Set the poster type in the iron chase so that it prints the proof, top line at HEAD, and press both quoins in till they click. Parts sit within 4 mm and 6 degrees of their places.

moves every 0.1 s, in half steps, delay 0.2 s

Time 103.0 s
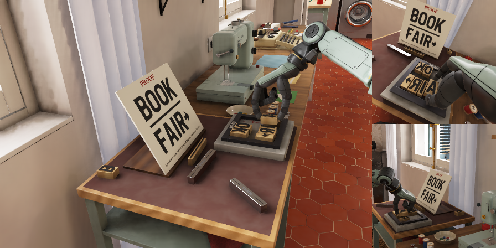C526 R556602466494595470408506539028t520524648i519587649m508554576r486552568e620558396

R502516499
R502514499
R502510499
R500508500
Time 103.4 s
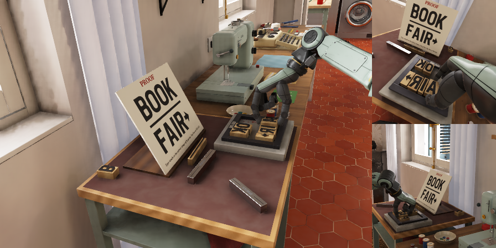C526 R557606466494595470408506538028t520524648i519587649m508554576r486552568e620558396

R500506500
Rt500512498
hold
hold
Rt499506499i501494499
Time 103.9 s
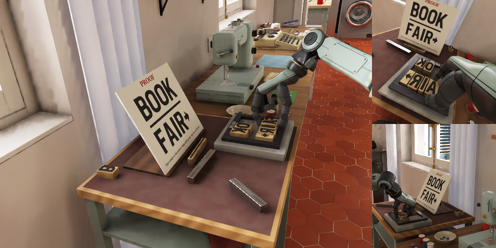C526 R557607466494595470408507538028t520524648i519587649m508554576r486552568e620558396

Rt500501500i500500501
Rt500499500i500501500
hold
Rt500498500i500500499
Rt500498500
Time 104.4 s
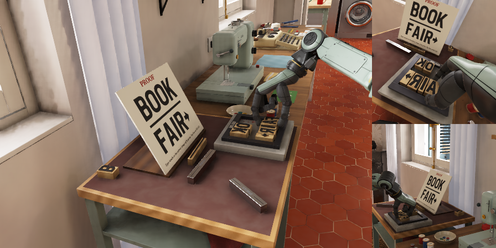C526 R557607466495595470408507538029t520523648i519590650m508554576r486552568e620558396

Rt500494500i500503500
Ri500504500
Rt499493500i500503500
Ri500501500
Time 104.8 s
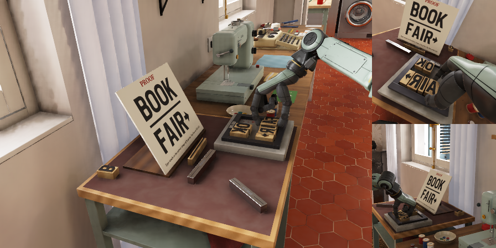C526 R557607466494595470408507538031t521522648i519591649m508554576r486552568e620558396

R499492498t499496501
R499472498t499497501i500499500
R490454487503500501500t499501500i500500501m500499504r500498504
R471444469504500500500t500503500m500498508r501497507
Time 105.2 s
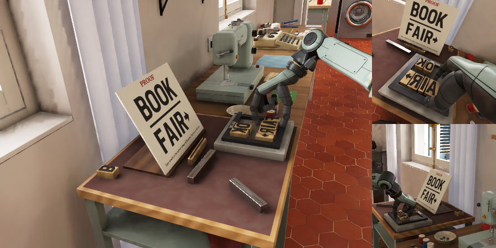C526 R557607465494595470408507538039t520516648i519594649m508554576r486552568e620558395

R454446451504498500500i500501500m500498509r501497508
R439456438507498501500m499500507r500499507
R431472430509498500500m499501506r500500505
R430486428507498501500
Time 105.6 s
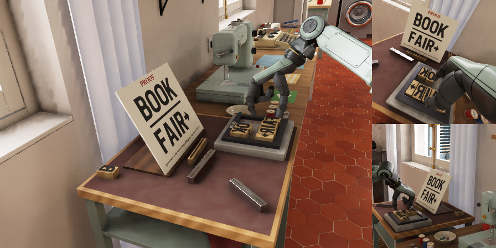C526 R551595459494596473408505538036t520517648i519594650m508552583r487549574e622558393

R432496428507500501500
R434500431509500500500r500500501
R434500431510498502500
R433500429510498502500
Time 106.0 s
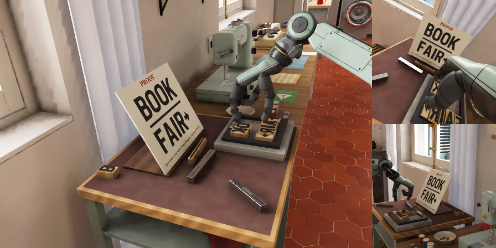C526 R536591444495598480407503538037t520518648i519595650m507553589r487549579e626558389

R434500431509498500500
R432500432509498500500
R432502432510498502500
R430500428511498506500
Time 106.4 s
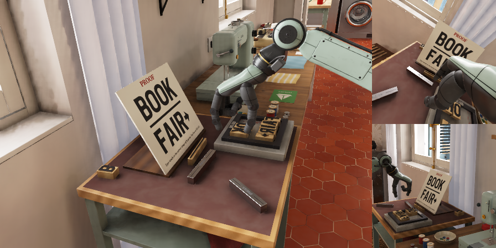C526 R522591428496599487407501537037t520518648i519595650m507553589r487549580e627558390

R430500424514498511500
R430500424514500520500
R430502424511498528500
R431502426505498531500
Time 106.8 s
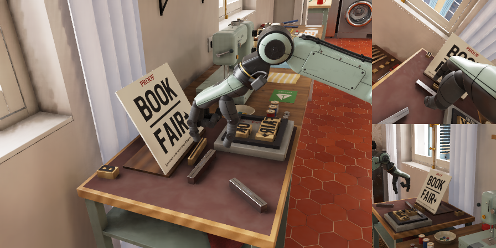C526 R507591413493600497407494535037t520518648i519595650m507553589r487549580e623558393

R431502430499498531500
R423502447496496526500
R413502472498496516500
R402502502501498506500
